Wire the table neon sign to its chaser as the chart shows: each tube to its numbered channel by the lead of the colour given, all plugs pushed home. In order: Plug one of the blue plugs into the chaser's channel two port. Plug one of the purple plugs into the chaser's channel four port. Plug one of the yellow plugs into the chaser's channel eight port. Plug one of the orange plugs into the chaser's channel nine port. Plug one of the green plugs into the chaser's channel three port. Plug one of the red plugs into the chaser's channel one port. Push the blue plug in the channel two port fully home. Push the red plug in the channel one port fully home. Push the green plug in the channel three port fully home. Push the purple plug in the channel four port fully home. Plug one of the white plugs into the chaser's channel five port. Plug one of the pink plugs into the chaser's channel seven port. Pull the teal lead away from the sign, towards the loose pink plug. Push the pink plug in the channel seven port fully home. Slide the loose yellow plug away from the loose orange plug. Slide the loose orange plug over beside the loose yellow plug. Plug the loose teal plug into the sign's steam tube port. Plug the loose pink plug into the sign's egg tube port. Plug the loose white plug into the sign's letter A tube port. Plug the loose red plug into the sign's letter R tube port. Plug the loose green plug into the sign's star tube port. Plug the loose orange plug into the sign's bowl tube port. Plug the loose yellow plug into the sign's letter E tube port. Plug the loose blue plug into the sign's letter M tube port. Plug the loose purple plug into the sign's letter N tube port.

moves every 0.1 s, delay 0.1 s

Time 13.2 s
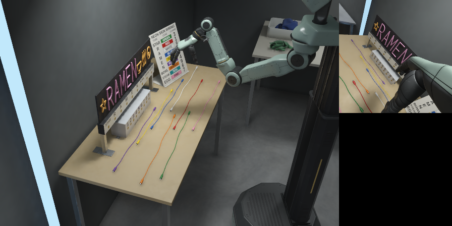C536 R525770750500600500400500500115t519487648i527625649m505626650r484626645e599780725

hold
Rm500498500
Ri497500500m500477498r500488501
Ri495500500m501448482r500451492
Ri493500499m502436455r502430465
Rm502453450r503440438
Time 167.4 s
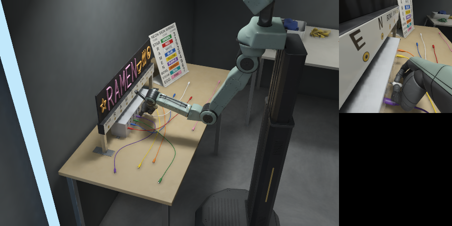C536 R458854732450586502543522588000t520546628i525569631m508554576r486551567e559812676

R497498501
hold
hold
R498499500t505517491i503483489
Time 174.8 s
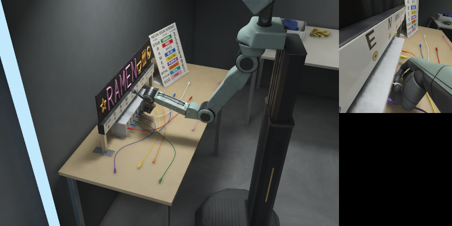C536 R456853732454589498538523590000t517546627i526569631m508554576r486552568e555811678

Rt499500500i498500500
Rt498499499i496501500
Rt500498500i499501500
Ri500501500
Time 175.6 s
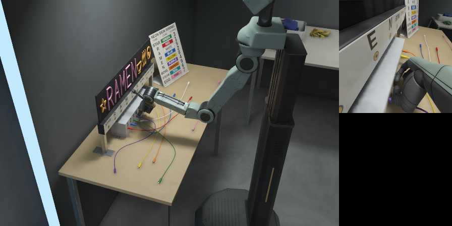C536 R456853731454589498538522590004t518540628i525574631m508553578r486551569e555810678

Ri498504499m500500507r500499506
Rt502499500i499499499m500499506r500498505
R500500500i500497500m500499505r500498505
Rt502500500
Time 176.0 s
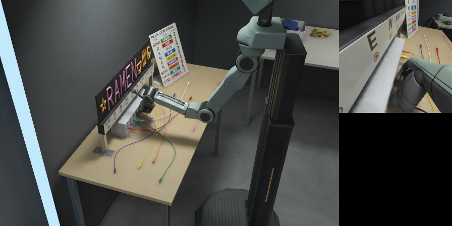C536 R456853732454589497538523590009t521537628i523578630m508553587r486549577e555810678

Rm500500502
hold
Rt502500501
hold
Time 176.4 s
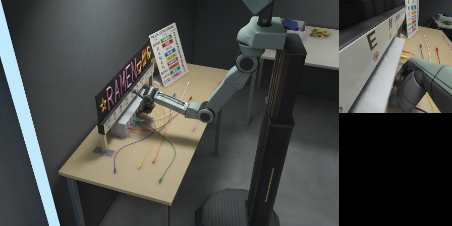C536 R456853732454589498538522590008t522537629i523576631m508552590r486548579e555810678

hold
R499500500
Rt502500500
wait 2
R500500500
R502500499
R504500499500500501500
R507499499501500501500
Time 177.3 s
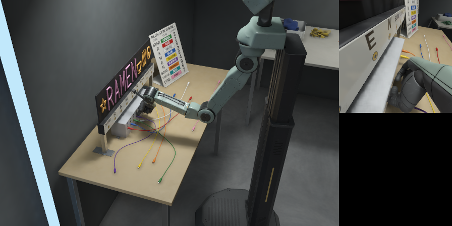C536 R456853732453588498538523590008t523537629i523576631m508552590r486548579e556811678

R509499499501500501500t499500500
R508500498500499501500
R506500499500499501500
R504500500
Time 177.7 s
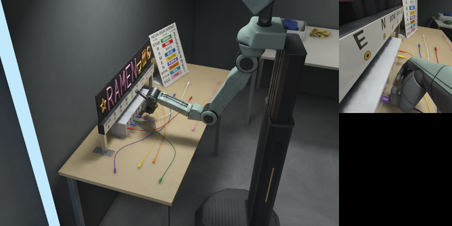C536 R460853731452588498537523590008t523537629i523576631m508552590r486548579e560813677

hold
hold
hold
R500498500t500496500i500504500
R500496500t499494500i499505500
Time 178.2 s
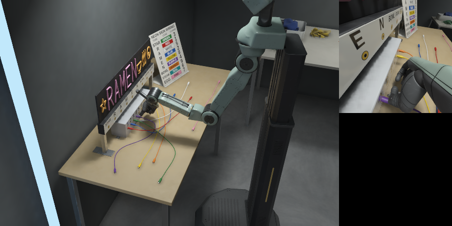C536 R460853731452588498537522590008t523537629i523576631m508552590r486548579e561813676

R501493500
R503491500t500497500
R507488500500501500500i500501500
R513487501501501500500
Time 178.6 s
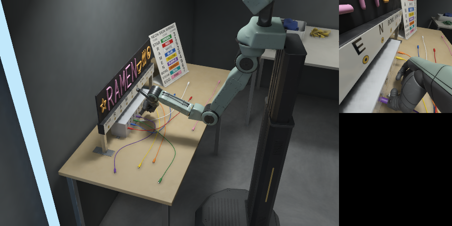C536 R461849731452587498537523590016t522531629i523581631m508552590r486548579e561813676

R519488507501502500500
R525491515501504500500
R528495526502506499500
R529498534503507499500
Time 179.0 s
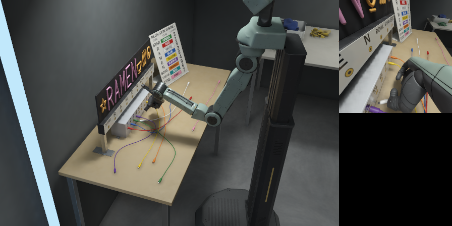C536 R471844736452587502541521589017t522531629i523581631m508552590r486548579e565815676

R529500538503507499500
R529500539503508499500
R529500539503508499500
R529500540503508499500
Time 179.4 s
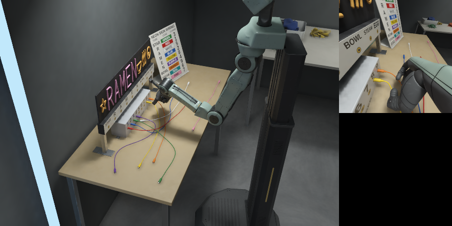C536 R484844753453588511551517584017t522531629i523581631m508552590r486548579e570816679

R529501540503509498500
R529501540504509498500
R528501539504508498500
R527502537503508498500
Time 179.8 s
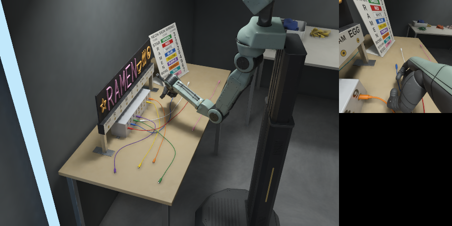C536 R497845772457588520561512578017t522531629i523581631m508552590r486548579e572816684

R527503537503508499500
R527504537503508499500
R527504537503508498500
R527504538503508498500
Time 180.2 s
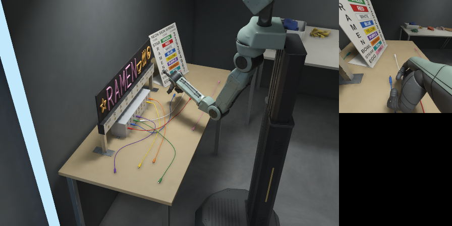C536 R509846789462588528570508571017t522531629i523581631m508552590r486548579e572815689

R528504538503508498500
R528504539503508498500
R529504540503508498500
R528504540503508497500
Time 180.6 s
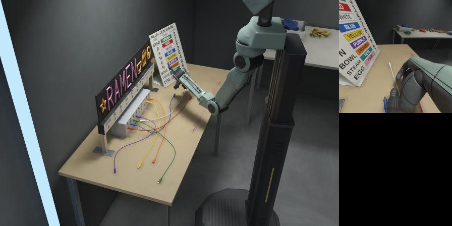C536 R522848807468588535578504562017t522531629i523581631m508552590r486548579e572812697

R528504540503508497500
R527504539503508498500
R525506537502508498500
R520509533502507498500
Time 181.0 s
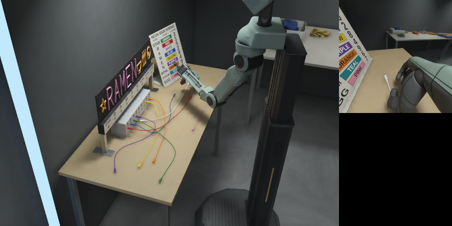C536 R535850825475587542585499552017t522531629i523581631m508553590r486548579e571807707

R513512526502505498500
R507513519501503499500
R502510511
R498507504
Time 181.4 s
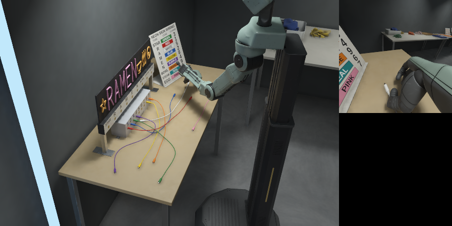C536 R540856836480587544588497547017t522531629i523581631m508553590r486548579e569801717

R498504501
hold
hold
R498502501
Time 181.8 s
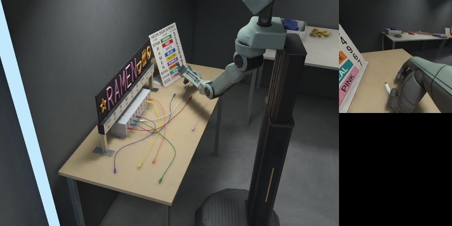C536 R540857836480587544588497547017t522531629i523581631m508552590r486548579e568799719

R497504503
R494506507
R492508509
R493510508
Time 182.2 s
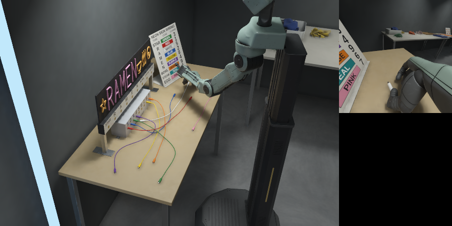C536 R538860839480587544588497547017t522531629i523581631m508552590r486548579e566797721

R495511507
R497509504501500500500
R499508501
R500507499
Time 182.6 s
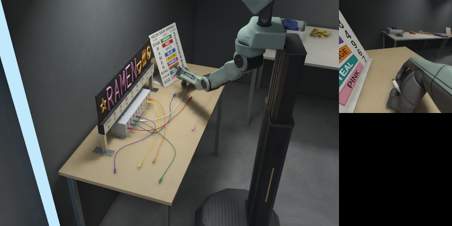C536 R536864841480587545588496547017t522531629i523581631m508552590r486548579e563791727

R500503500
R501502500
R501502500
R501502500
Rt499500501
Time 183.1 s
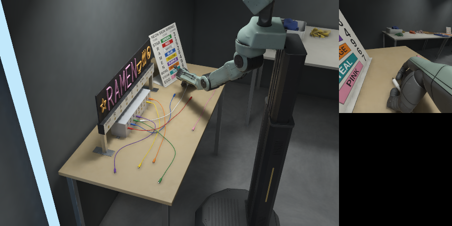C536 R536865841480587545588497547016t523531628i523581631m508553590r486548579e563791727

Rt499501501i500498500
Rt499505501i500495500
R501502500i501495500
Ri501495500
Rt499502500i500495500
Ri500495500
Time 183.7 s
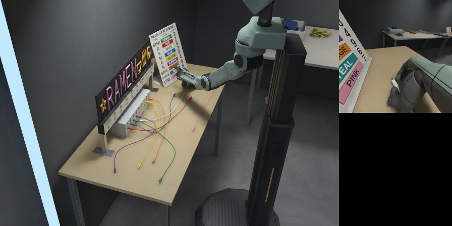C536 R536865841480587545588497547009t523536629i524576631m508552590r486548579e563790727

Rt499502500i500495500
Rt499503500i501495500
Rt499503500i501495500
Rt499499500i501494500
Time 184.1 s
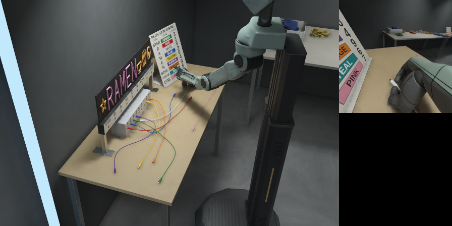C536 R536865841480587545588497547004t523538629i524570631m508552590r486548579e563790727

Rt499499500i500499499
Rt499502499i500498498m500500498r500500499
R500501499t500506498i501496497m500499496r500500496
Ri501494497
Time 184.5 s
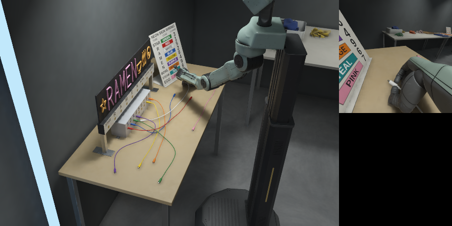C536 R536865841480587545588496546002t523538628i525567630m508553589r486548579e563790727

Rt500507498i501493497m500500496r500500496
R500501500t500504500i501496499m500500496r500500497
Rt500502500i500498499m500500496r500500497
Rt500503500i500497499m500500496r500501497
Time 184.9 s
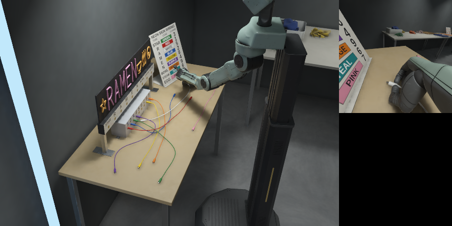C536 R536865841480587545588496546000t523541628i525565630m508552583r486548574e562790727

Rt500503499i500496498m500500496r500501497
R500501500t500504499i501495498m500500496r500501497
R500499500t501505498i501494497r500501497
R500495500t501506498m500501498
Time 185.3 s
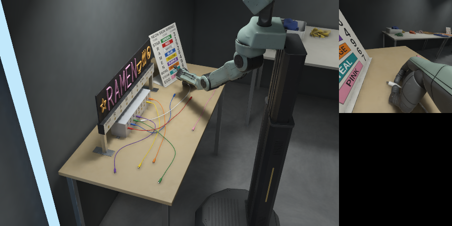C536 R536865841480587545588496546000t522541628i525565630m508552578r486549570e562790727

R501487501t501505498i501495497m500501498r500501498
R502479502t501503499i501497498m500502498r500502499
R505470505t500502500i500498499m500501500r500501500
R508462508m500500501r500500501
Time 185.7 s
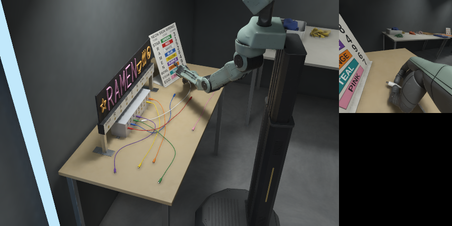C536 R536858842480587545588496546000t523541628i525565630m508554576r486551568e564793726

R512456511t500503499i500497498
R514453513t501504498i501496498
R514451514r500501499
R513451513t501505498i501495497m500501499
